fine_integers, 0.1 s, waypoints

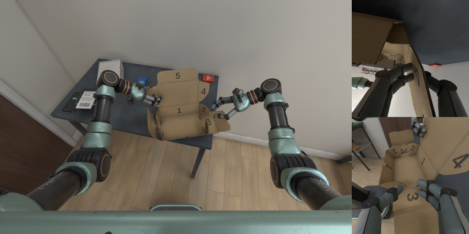R 552 -188 877, -4 83 -56, 100 2 -3, 28, tips 0 -23 146, 12 22 147, -12 22 147. L 615 77 898, 14 -80 -58, 97 22 -6, 0, tips 0 15 143, 12 -1 144, -12 2 143. Base. Head 0 55. Camera 126 -1 1444, 57 0 -82, 0 -100 0
55169,-18754,87700,-16160,-16286,-8276,2773,0,-2306,14551,1151,2177,14679,-1151,2177,14702,61472,7717,89753,14149,18351,-7979,0,0,1494,14264,1151,-138,14406,-1152,208,14253,0,0,0,-13,9599

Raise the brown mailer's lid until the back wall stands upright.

55187,-18801,87041,-16210,-16244,-8184,7131,0,-4777,14557,1152,4636,14688,-1151,4621,14710,61387,7687,89740,14159,18329,-7954,0,0,-714,13140,1152,1738,13345,-1152,1461,13572,37,12,0,110,9609
